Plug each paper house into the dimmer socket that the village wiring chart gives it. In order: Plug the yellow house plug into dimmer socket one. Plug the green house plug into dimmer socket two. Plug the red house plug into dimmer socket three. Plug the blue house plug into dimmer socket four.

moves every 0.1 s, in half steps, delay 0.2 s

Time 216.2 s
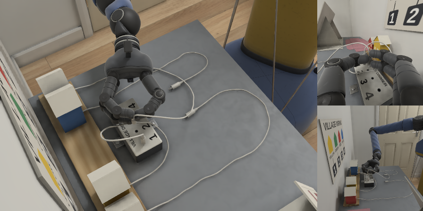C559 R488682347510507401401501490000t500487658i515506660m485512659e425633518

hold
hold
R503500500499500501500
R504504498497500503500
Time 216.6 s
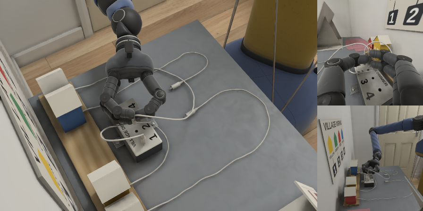C559 R488682347509507401400501491000t500487658i515506660m485512659e425633517

R507508495496498504500
R507510493496498504500
R505508494497500503500
R505506494
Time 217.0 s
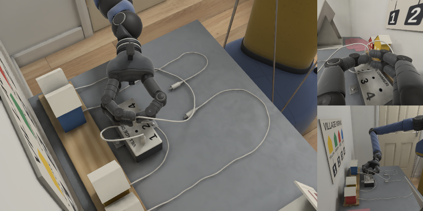C559 R489684346510506401401498490000t500487658i515506660m485512659e425635516

R504504493
R503504494
R503504497
R503504500
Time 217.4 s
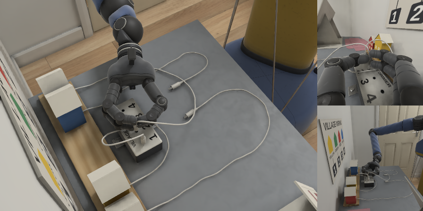C559 R489686344510505401401498490000t500487658i515506660m485512659e426637514

R503504503
R502504504
R502504507e499496501
R502504507
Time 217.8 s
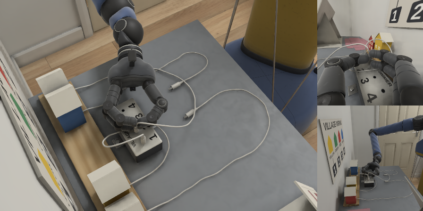C559 R489687344510505401401498490000t500487658i515506660m485512659e426638514

R502504504
hold
hold
R500508506
R500512508
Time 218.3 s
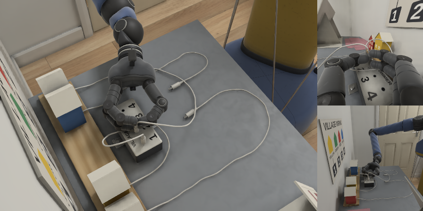C559 R489687345510505401401498490000t500487658i515506660m485512659e426637514

R500514508
R502514507t500512493i500490495m500491495
R502512507
hold
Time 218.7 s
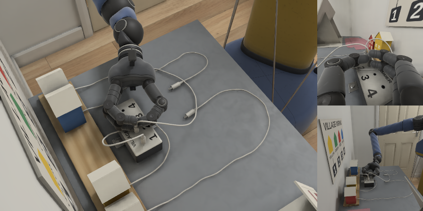C559 R489688345510505401401498490000t500487658i515505659m485512660e426638514

R499510507
hold
R500510506
hold
hold
